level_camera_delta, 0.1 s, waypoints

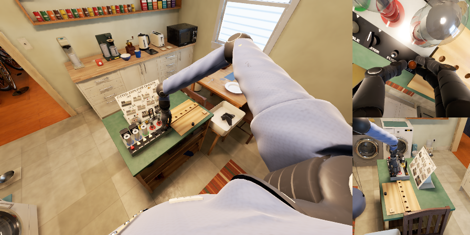R -75 796 600, 0 100 1, 34 -1 94, 20, tips 0 -22 177, 15 20 178, -15 21 178. Base. Head -17 49. Camera 1721, 1 76 65, 100 -1 0

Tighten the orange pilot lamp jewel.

R499500500500501500487t500507500i500492500m500495500 B500500500 E501500
